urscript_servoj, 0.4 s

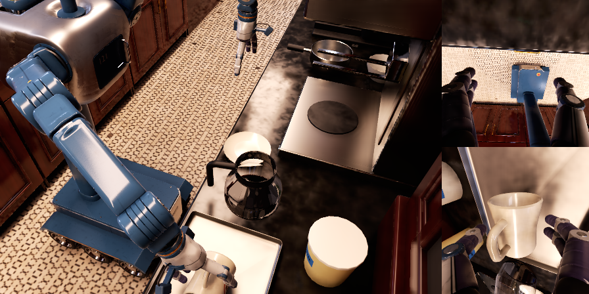R joints 124 32 45 1 -58 147, 713 -496 67, 38 13 -92, -92 -1 -38, 98, tips 0 -58 145, 12 57 146, -12 57 146. L joints 155 0 95 0 -59 90, 547 224 126, 0 0 -100, 0 -100 0, 126, tips 0 75 145, 12 -74 147, -12 -74 147. Torso joints 659. Camera 850 -777 785, -25 65 -72, 93 37 1
servoj([2.1581, 0.5591, 0.7838, 0.0235, -1.0045, 2.5723]) # right
rq_move(56) # right
set_thumb([0.000, -0.058, 0.145]) # right
set_index([0.012, 0.057, 0.146]) # right
set_middle([-0.012, 0.057, 0.146]) # right
servoj([2.7118, -0.0013, 1.6565, 0.0012, -1.0385, 1.5706]) # left
rq_move(0) # left
set_thumb([0.000, 0.075, 0.145]) # left
set_index([0.012, -0.074, 0.147]) # left
set_middle([-0.012, -0.074, 0.147]) # left
set_torso([0.659])

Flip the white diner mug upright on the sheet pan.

servoj([2.0986, 0.5438, 0.7450, 0.0653, -0.9916, 2.5579]) # right
rq_move(57) # right
